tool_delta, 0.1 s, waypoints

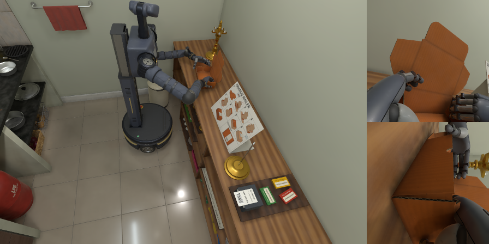R 317 1156 1266, 75 65 12, -4 -14 99, 17, tips 13 36 123, 21 70 125, 4 68 124, -13 67 121, -28 69 109. L 240 1102 1449, 17 31 -94, -94 33 -7, 96, tips 17 23 118, 21 -119 116, 4 -121 116, -13 -119 113, -28 -116 94. Base. Camera 1186, 6 80 60, 100 -7 0

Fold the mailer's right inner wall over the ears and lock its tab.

R505500505499498500485t507529485i499488497m500493498r500497499l500501500 L496493502500500500500t498499500i500504503m500505505r500503502l499502502 B500500500
